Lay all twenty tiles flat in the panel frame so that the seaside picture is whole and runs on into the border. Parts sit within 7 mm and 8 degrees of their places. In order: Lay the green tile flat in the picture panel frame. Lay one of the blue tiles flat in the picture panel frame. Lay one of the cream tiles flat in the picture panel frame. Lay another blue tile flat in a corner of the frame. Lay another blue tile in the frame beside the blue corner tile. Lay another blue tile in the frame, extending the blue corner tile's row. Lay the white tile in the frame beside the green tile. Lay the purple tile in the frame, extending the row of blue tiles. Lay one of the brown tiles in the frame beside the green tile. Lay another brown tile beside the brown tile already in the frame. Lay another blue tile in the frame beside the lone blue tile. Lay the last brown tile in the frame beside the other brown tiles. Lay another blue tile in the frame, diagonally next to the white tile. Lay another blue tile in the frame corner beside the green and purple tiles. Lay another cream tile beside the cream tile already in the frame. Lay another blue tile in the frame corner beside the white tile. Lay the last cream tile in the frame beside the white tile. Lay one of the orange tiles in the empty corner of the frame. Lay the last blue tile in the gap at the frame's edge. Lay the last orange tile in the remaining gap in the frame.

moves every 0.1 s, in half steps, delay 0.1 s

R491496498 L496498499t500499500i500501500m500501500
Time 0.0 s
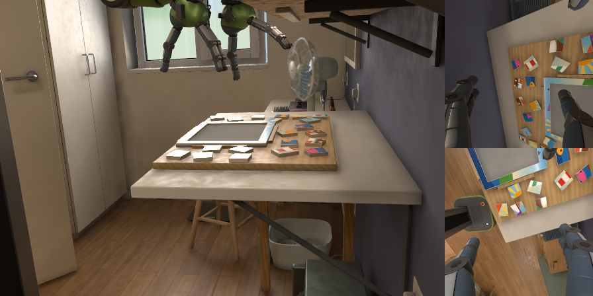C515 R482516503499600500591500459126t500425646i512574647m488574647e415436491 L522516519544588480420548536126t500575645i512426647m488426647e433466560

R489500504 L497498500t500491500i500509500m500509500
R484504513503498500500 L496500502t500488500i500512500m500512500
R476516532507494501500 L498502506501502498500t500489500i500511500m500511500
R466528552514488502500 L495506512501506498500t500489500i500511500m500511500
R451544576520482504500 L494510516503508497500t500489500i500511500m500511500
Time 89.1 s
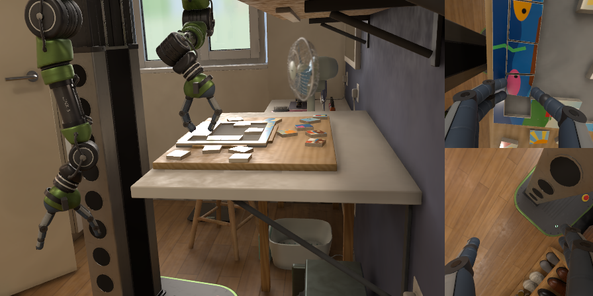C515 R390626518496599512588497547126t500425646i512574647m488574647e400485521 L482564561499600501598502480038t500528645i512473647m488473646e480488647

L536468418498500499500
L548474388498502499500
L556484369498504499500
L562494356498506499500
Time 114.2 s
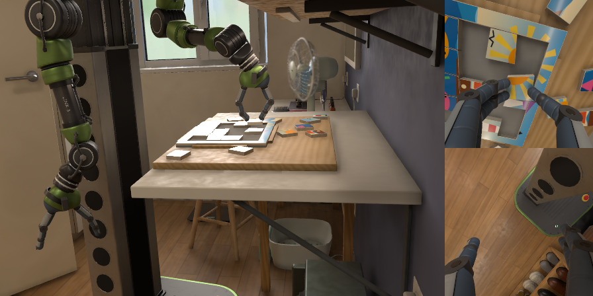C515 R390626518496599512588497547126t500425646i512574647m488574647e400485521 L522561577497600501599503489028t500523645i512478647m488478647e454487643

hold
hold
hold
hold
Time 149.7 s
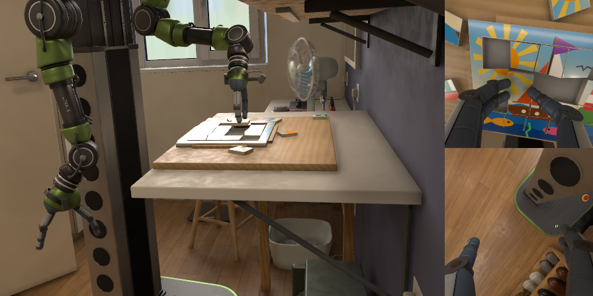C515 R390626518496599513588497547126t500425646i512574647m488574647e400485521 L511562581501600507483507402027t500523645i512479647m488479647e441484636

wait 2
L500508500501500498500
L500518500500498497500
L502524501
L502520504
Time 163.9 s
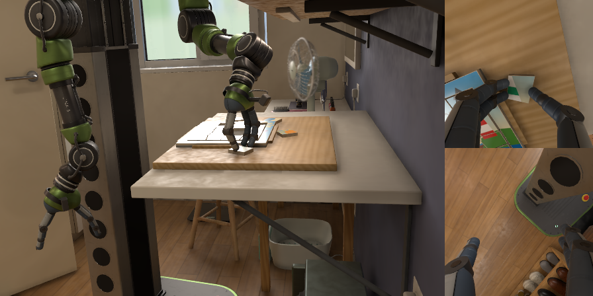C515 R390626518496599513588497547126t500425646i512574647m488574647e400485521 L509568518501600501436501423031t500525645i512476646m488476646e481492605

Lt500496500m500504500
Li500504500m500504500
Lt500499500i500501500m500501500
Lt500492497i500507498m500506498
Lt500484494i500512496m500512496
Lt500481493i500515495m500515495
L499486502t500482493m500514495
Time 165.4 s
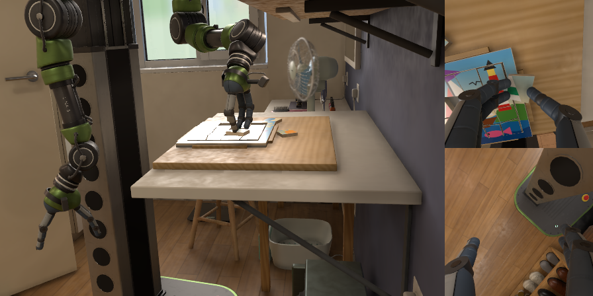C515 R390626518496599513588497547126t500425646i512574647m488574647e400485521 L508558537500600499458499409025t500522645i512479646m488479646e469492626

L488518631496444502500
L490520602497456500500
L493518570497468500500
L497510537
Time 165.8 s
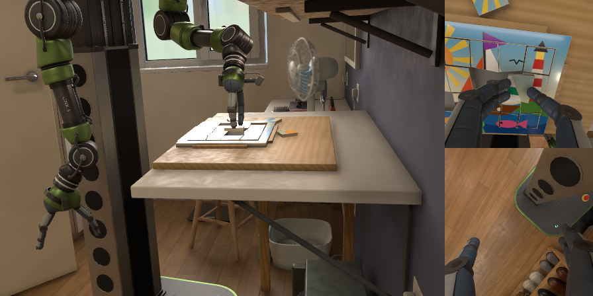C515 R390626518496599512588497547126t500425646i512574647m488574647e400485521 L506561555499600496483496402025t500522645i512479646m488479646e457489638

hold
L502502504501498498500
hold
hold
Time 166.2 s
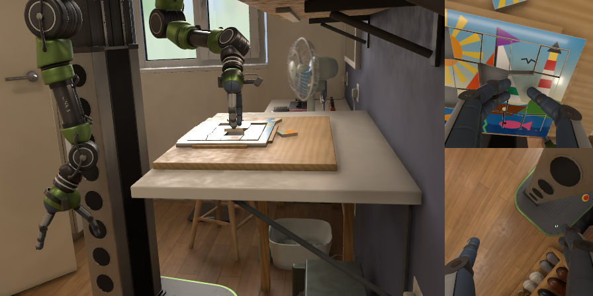C515 R390626518496599513588497547126t500425646i512574647m488574647e400485521 L506562558500600496488496401025t500522645i512479646m488479646e453487641

hold
hold
L500510500
L502518501499502502500
L500524500
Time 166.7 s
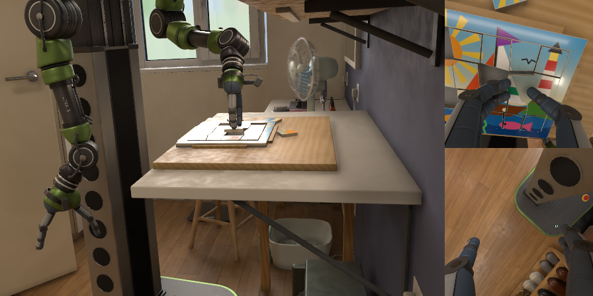C515 R390626518496599513588497547126t500425646i512574647m488574647e400485521 L506562558500600496488496401025t500522645i512479646m488479646e454487641

L501520498
L501514498
hold
L500502500
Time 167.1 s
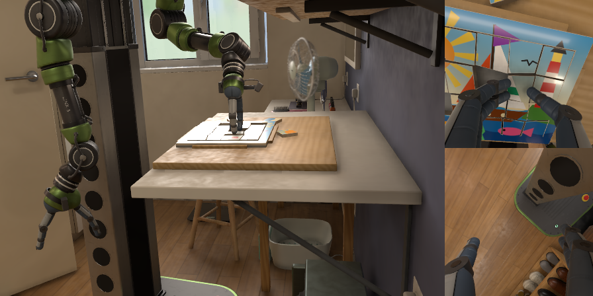C515 R390626518496599513588497547126t500425646i512574647m488574647e400485521 L506566558499600496487496401025t500522645i512479646m488479646e454488640

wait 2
L500500500t500485494i500512496m500512496
Lt500493497i500506498m500505498
Lt500502500i500498500m500498500
Lt500506501i500495500m500495500
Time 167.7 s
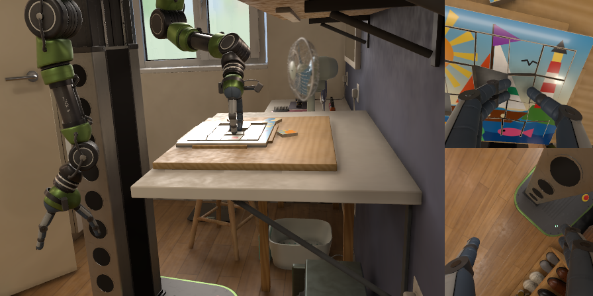C515 R390626518496599513588497547126t500425646i512574647m488574647e400485521 L506566558499600496487496401026t500522645i512479646m488479646e454488640

Li500494500m500495500
Li500496500
hold
hold
L500496500
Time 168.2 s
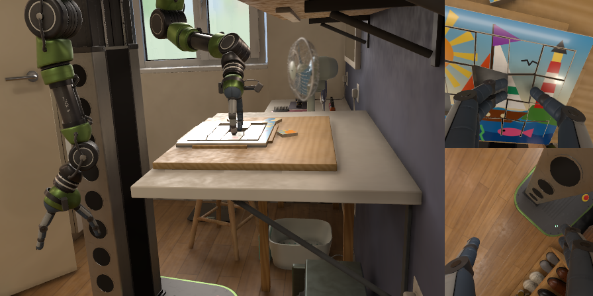C515 R390626518496599513588497547126t500425646i512574647m488574647e400485521 L506566558499600496487496401036t500527646i512474646m488474646e454488640

L500488500
L504482501500504500500
L514482502500510500500
L533486504500524500500
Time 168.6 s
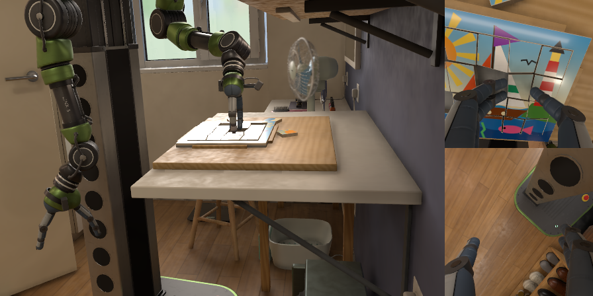C515 R390626518496599513588497547126t500425646i512574647m488574647e400485521 L506564558499600496486496401036t500527646i512474646m488474646e454487640

L557486504501542498500
L581488506503562500500
L599490508504578498500
L610498510504590498500
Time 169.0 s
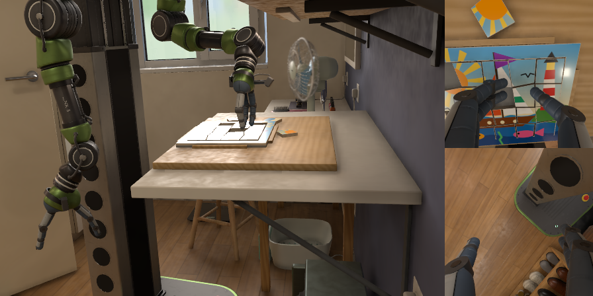C515 R390626518496599512588497547126t500425646i512574647m488574647e400485521 L516562559499600497462497408037t500527646i512474646m488474646e457490633

L614504511504594498500
L612508511504594498500
L600512512504588498500
L580512508503574497500
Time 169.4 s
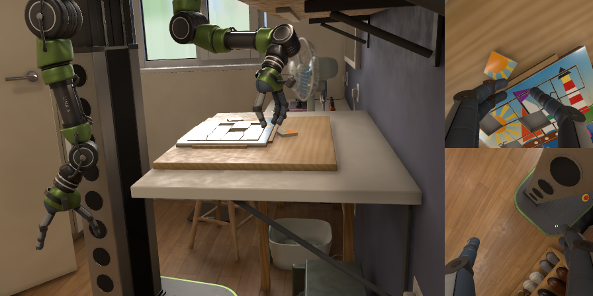C515 R390626518496599513588497547126t500425646i512574647m488574647e400485521 L536563561500600499417499445037t500527646i512474646m488474646e478493615

L557510507503554497500
L536506504501534498500
hold
hold
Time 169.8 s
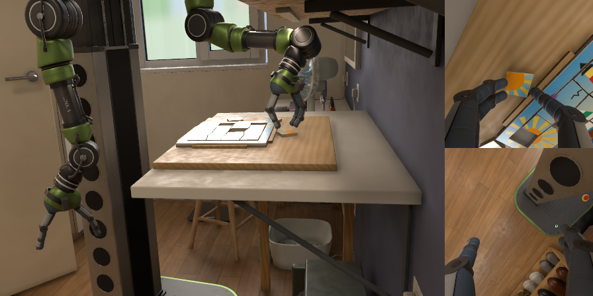C515 R390626518496599513588497547126t500425646i512574647m488574647e400485521 L544564561500600500406500467037t500527646i512474646m488474646e488491609

hold
hold
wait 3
L498508499501500498500
L498516499
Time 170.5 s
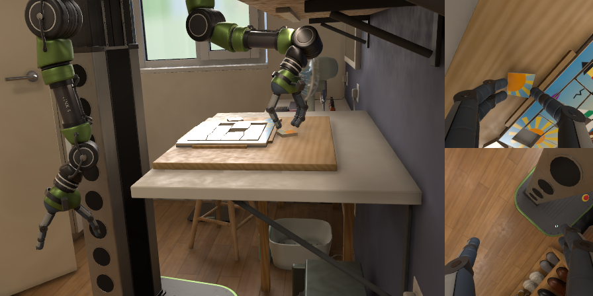C515 R390626518496599513588497547126t500425646i512574647m488574647e400485521 L544564561500600500405500468037t500527646i512474646m488474646e488491609

L498520499
L499518502
L499512502
hold
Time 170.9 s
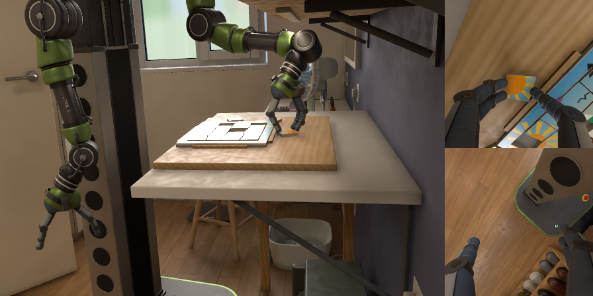C515 R390626518496599513588497547126t500425646i512574647m488574647e400485521 L544568561501600501405501468037t500527646i512474646m488474646e488491609

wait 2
Lt500495500i500505500m500504500
hold
Lt500495500m500505500
Lt500496499m500502500
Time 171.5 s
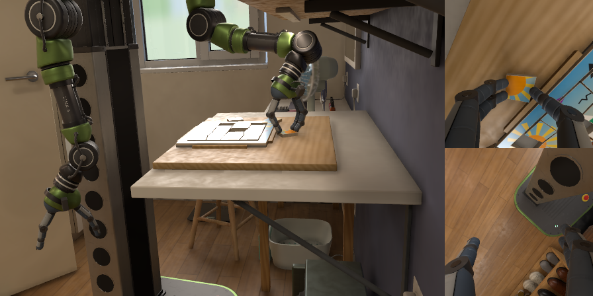C515 R390626518496599513588497547126t500425646i512574647m488574647e400485521 L544568561501600501405501468032t500525646i512476647m488476646e488491609

Lt500489496i500509497m500508497
Lt500482493i500514496m500513496
L499494502t500484494i500513496m500512496
L499480502i500512496
L495468503500502497500t500485494
L485460508501504493500t500485495
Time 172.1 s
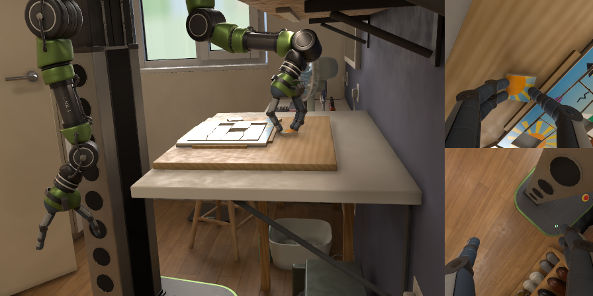C515 R390626518496599513588497547126t500425646i512574647m488574647e400485521 L544566561501600501405501468030t500523645i512476647m488476647e488491609

L461466522503510487500
L435476536507520477500
L409486554507540470500
L396490564504562467500
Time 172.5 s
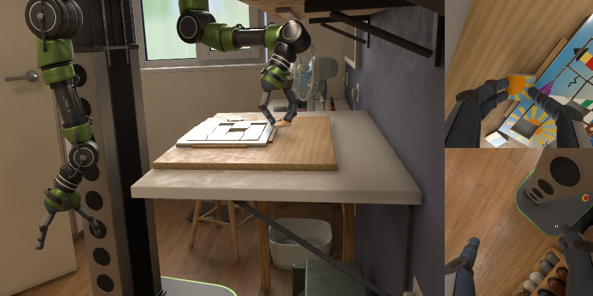C515 R390626518496599513588497547126t500425646i512574647m488574647e400485521 L538561565510599502404510475030t500523645i512476647m488476647e480492614

L402492566501584472500
L421494562500600479500
L447496550499608486500
L470498538499612492500
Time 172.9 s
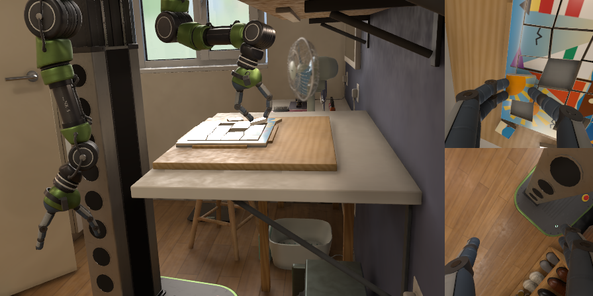C515 R390626518496599512588497547126t500425646i512574647m488574647e400485521 L523560575526596494406527521030t500523645i512476647m488476647e461491628

L488498529500612497500
L499500526500614500500
L506500526505612504500
L511502528513614506500
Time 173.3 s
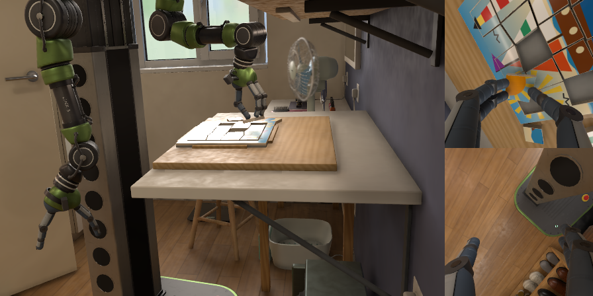C515 R390626518496599513588497547126t500425646i512574647m488574647e400485521 L521560580519596478438529573030t500523645i512476647m488476647e455489633

L516504534522608508500
L522506539530598507500
L525508542530578505500
L523508541527554502500
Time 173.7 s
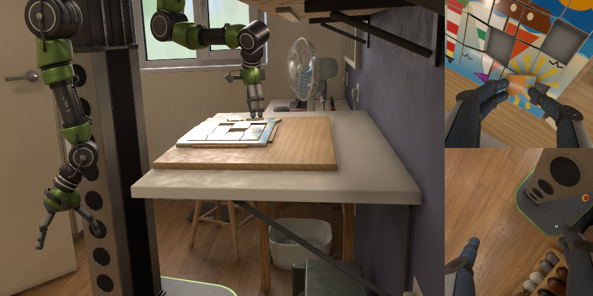C515 R390626518496599513588497547126t500425646i512574647m488574647e400485521 L523560586502599483491517598030t500523645i512476647m488476647e456490631

L517508533518532500500
hold
L503502508503506500500
hold
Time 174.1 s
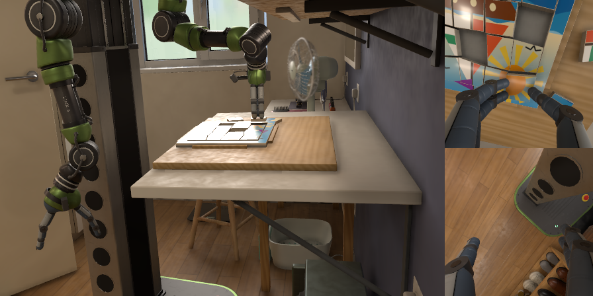C515 R390626518496599513588497547126t500425646i512574647m488574647e400485521 L526562591499600493510507599030t500523645i512476647m488476647e458490630

L500500500
hold
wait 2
L501510498
L501518498
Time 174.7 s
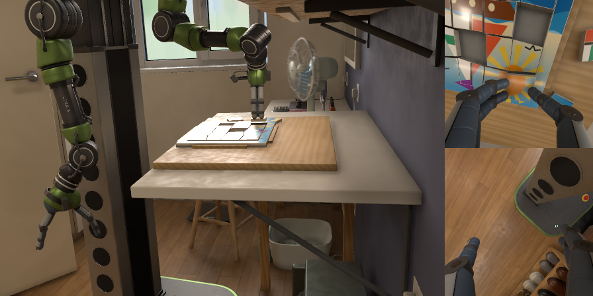C515 R390626518496599513588497547126t500425646i512574647m488574647e400485521 L526562591499600493510507599030t500523645i512476647m488476647e458490630

L501522498
L500520500
L500514500
hold
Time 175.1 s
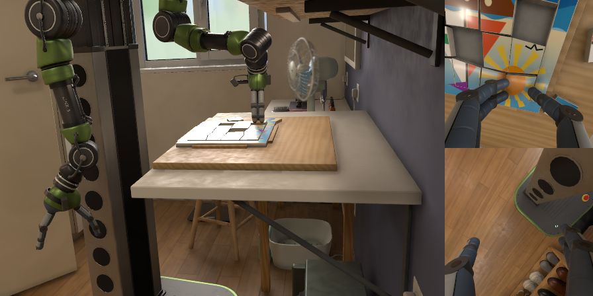C515 R390626518496599513588497547126t500425646i512574647m488574647e400485521 L526565591499600493510507599030t500523645i512476647m488476647e458490630

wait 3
Lt500489496i500509497m500509497
Lt500498499i500502499m500502499
Lt500504500i500497500m500497500
Lt500505501
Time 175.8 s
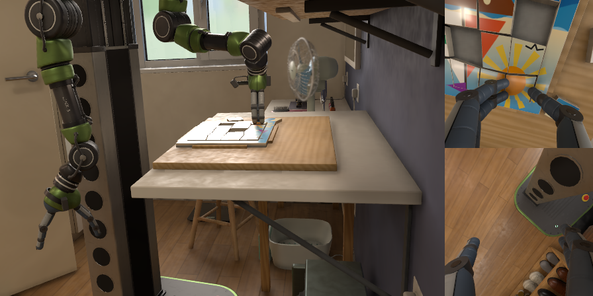C515 R390626518496599513588497547126t500425646i512574647m488574647e400485521 L526566591499600493510507599030t500523645i512476647m488476646e458490630

Lt500505501i500496500m500496500
L500498500i500498500m500498500
L500492500t500501500
L502484501
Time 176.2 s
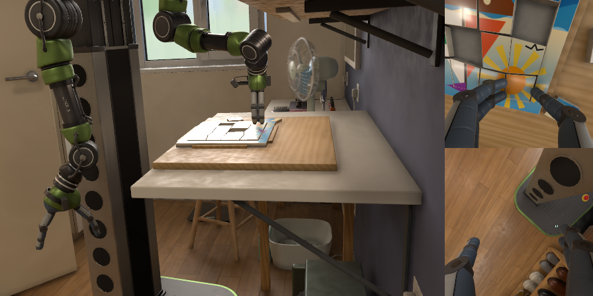C515 R390626518496599513588497547126t500425646i512574647m488574647e400485521 L526566591499600493510507599038t500528646i512473646m488473646e458490630

L505482510501504498500
L513482522503510500500
L529484543504524498500
L544486566506536500500
